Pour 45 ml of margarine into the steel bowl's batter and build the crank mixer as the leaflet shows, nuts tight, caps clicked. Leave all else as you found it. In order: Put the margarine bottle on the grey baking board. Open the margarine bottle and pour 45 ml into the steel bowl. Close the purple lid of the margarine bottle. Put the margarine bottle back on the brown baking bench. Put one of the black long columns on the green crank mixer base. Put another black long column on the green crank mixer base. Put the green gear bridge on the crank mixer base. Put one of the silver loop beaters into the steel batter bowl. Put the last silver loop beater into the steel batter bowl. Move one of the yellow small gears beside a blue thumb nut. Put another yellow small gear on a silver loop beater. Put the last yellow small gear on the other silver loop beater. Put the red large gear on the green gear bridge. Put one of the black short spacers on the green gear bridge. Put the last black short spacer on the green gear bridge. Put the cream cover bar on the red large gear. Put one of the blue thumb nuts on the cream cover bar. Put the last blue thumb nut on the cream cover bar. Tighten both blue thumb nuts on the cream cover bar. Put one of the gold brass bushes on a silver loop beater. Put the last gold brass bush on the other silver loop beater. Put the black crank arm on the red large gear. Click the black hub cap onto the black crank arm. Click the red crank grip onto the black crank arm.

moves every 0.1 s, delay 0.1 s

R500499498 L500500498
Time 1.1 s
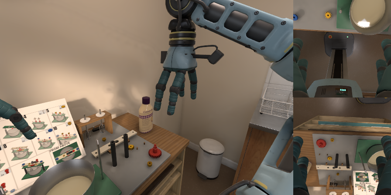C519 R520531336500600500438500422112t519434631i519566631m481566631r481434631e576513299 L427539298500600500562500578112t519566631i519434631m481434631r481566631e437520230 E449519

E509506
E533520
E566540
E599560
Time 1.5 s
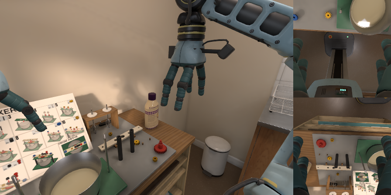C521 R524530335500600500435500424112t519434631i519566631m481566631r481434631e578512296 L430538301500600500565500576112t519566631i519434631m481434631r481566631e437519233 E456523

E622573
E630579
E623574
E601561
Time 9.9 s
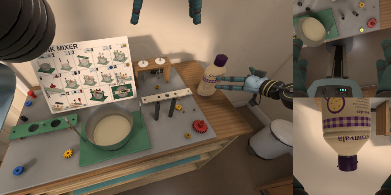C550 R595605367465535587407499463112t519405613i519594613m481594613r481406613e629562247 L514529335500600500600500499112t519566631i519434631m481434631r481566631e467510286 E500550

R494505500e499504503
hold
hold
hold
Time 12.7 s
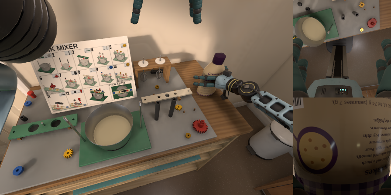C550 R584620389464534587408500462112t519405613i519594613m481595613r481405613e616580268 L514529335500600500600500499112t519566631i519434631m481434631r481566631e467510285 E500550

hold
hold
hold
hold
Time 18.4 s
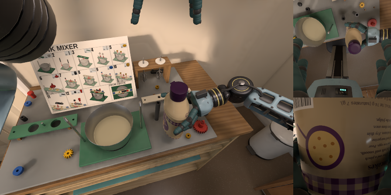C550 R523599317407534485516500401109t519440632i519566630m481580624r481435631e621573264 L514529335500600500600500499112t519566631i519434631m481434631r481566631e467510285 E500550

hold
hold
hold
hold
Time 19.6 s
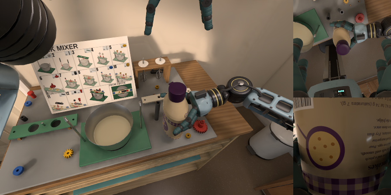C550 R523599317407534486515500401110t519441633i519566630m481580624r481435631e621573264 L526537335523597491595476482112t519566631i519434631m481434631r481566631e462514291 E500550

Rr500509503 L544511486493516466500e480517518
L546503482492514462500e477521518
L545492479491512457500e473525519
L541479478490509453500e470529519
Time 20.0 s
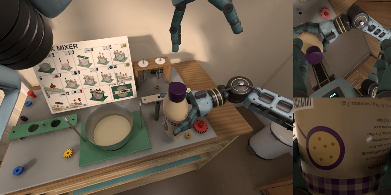C550 R523599317407534486515500401109t519441633i519566630m481580624r481435631e621573264 L541539330554581477576442471112t519566631i519434631m481434631r481566631e454520296 E500550

L534466479488505450500e468534518
L523453482487499448500e465538517
L510442490485493447500e462542514
L494434499483487447500e460544510
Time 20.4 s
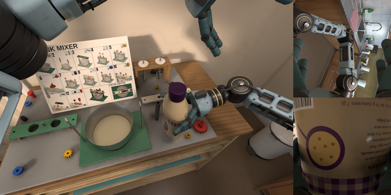C550 R523599317407534486515500401109t519441633i519566630m481580624r481435631e621573264 L555523322591525466520404482112t519566631i519434631m481434631r481566631e442532302 E500550

L479430510482482449500e463542506
L466432521480476454500e466540502
Ri500459505r501509503 L459439532479470461500e473535500
L460454537478467472500e479528498
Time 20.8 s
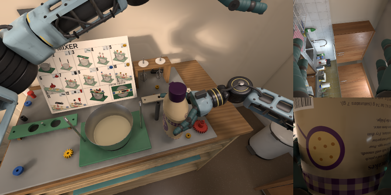C550 R519598315407534485516500401109t519441633i519566630m481580624r481435631e617572264 L543499327595471489471404500112t519566631i519434631m481434631r481566631e426544301 E500550

L468476536478468487500e485518498
L480500527479472503500e490510498
L491523512481480517500e495507499
L500542493483489530500e496504499
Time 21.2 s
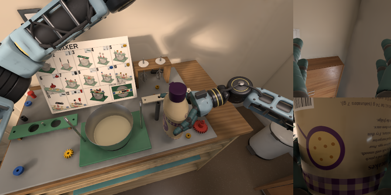C550 R519599315407534485516500401110t519441633i519567630m481580624r481436632e617573264 L533493341587465536459409511112t519566631i519434631m481434631r481566631e421549300 E500550

Re500498501 L504557470486501539500e497500499
L504568447486513546500e498497499
L499576429477523549500e501493500
L493576429455520547500
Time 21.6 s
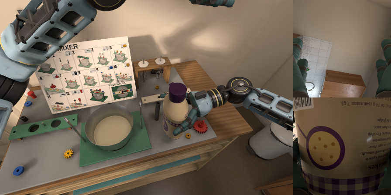C550 R519599315407534485516500401110t519441633i519567630m481580624r481436632e617572264 L535514330593512534502404528112t519566631i519434631m481434631r481566631e420549300 E500550

L489563450437502540500
L490545479433479532500
L493531501439462526500e525477502
L495523511447453523500e526479501
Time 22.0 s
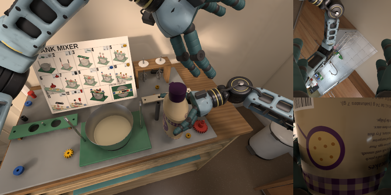C550 R519598316407534485516500401110t519441633i519567630m481580624r481436632e617572264 L532537314576565504533456583112t519566631i519434631m481434631r481566631e427541301 E500550

L494518514454449521500e525481500
L492515514460447520500e524482499
L491512513465446519500
L489510511470445518500
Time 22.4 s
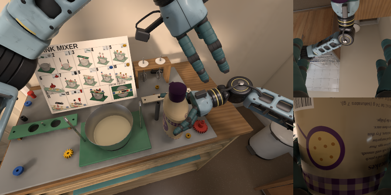C550 R523599317407534486515500401110t519441633i519567630m481580624r481436632e621572264 L533544320555584501478513597112t519566631i519434631m481434631r481566631e439535303 E500550

L488508510474446517500
L487506508478447516500
L487504507481449515500
L487502506485451514500
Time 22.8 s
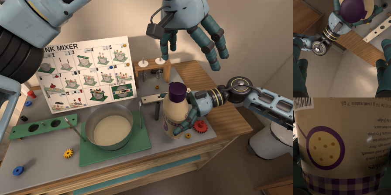C550 R523599317407534485515500401110t519441633i519567630m481580624r481436632e621573264 L529548324534594502421528554112t519566631i519434631m481434631r481566631e445529301 E500550

L487500505488453513500
L487499503490456512500
L488498502492460511500
L489497502494464510500
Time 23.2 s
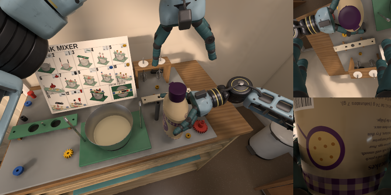C550 R523599317407534486515500401110t519441633i519567630m481580624r481436632e621573264 L524548326517599501402517497112t519566631i519434631m481434631r481566631e450525299 E500550

L490497501496468509500
L491497500498471508500
L491497499499475507500
L493497499499480506500
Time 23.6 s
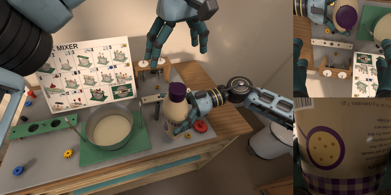C550 R523599317407534485515500401110t519441633i519567630m481580624r481436632e621573264 L520547327504600500411504455112t519566631i519434631m481434631r481566631e454523298 E500550

L494497499499485504500
L495497499500490503500
L497498499500494501500
hold
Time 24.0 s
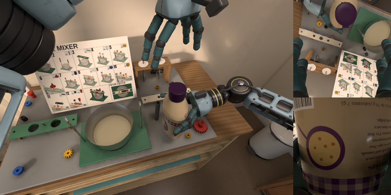C550 R523599317407534486515500401110t519441633i519567630m481580624r481436632e621573264 L519547327500600500418500443112t519566631i519434631m481434631r481566631e455522297 E500550

hold
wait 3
L497499497
Rt499522503r501510503 L497499496
hold
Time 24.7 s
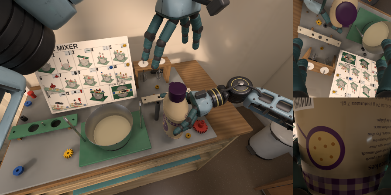C550 R523599317407534486515500401110t519441633i519567630m481580624r481436632e621573264 L519546327500600500419500442112t519566631i519434631m481434631r481566631e454522297 E500550

hold
hold
L499513499e496502502
L498526499e490502503
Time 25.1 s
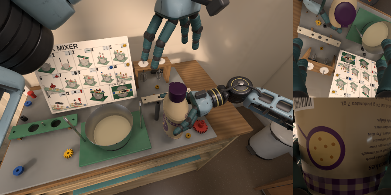C550 R519598315407534485516500401109t518442633i519567629m481580624r481437632e617572264 L515547326500600500419500441112t519566631i519434631m481434631r481566631e450521295 E500550

L498534499500500501500e488502502
L497531498
L498520498
hold
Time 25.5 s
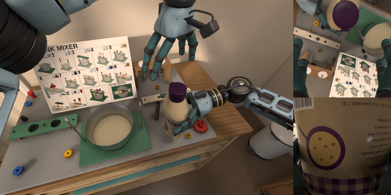C550 R523599317407534486515500401109t518442633i519567629m481580624r481437632e621573264 L518558327499600500419499441112t519566631i519434631m481434631r481566631e450523298 E500550

hold
hold
Lt500494500i500494498m500494498r500506498
Lt500480501i500491496m500491496r500509496
Lt500463502
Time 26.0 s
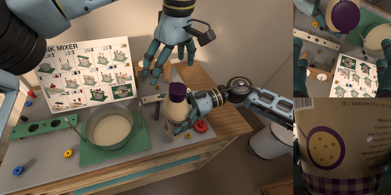C550 R523599317407534486515500401109t518442633i519567629m481580624r481437632e621573264 L518559327499600500419499442112t519558632i519430630m481430630r481570630e450523299 E500550

Lt500453499
Lt500455492
Lt500456480
Lt500462474
